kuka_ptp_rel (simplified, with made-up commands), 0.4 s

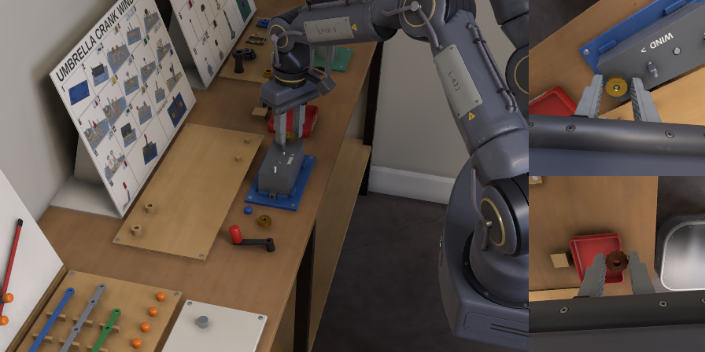R joints 18 32 5 89 -27 56 -91, 494 -353 110, 0 0 -100, -100 -3 0, 26. L joints -56 78 -41 59 28 66 172, 502 -155 69, 0 0 -100, 55 84 0, 32. Torso joints 464. Base. Camera 147 1218 1010, 23 -77 -59, -96 -29 1

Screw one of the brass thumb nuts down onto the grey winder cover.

R: GRIP(16.7)
L: PTP_REL {A1 0.04, A2 0.03, A3 0.01, A4 -0.14, A5 -0.02, A6 0.18, A7 0.27}
L: GRIP(16.6)
